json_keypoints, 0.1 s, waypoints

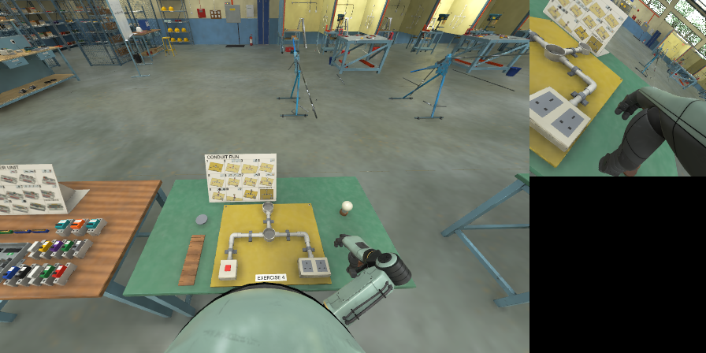R 412 -349 95, 1 1 -100, 100 10 1, 89, tips 19 2 149, 31 110 150, 8 110 150, -13 48 79. Base. Head 0 45. Camera 112 -1 891, 71 0 -71, 0 -100 0
{"arm": {"points": [411.7, -350.0, 214.8, 358.2, -354.1, 94.5, 466.6, -343.2, 95.2], "thumb": [19.5, 2.0, 148.8], "index": [31.2, 110.2, 150.2], "middle": [8.0, 109.9, 150.0], "ring": [-13.4, 48.5, 79.3]}, "base": [0.0, 0.0, 0.000], "head": [-0.001, 0.784]}

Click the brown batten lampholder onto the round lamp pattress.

{"arm": {"points": [431.7, -439.0, 204.8, 377.9, -445.5, 84.5, 486.7, -431.8, 85.1], "thumb": [19.5, 2.1, 148.8], "index": [31.1, 110.2, 150.2], "middle": [7.9, 110.2, 150.0], "ring": [-13.4, 48.5, 79.5]}, "base": [-0.8, 0.0, 0.000], "head": [0.001, 0.788]}
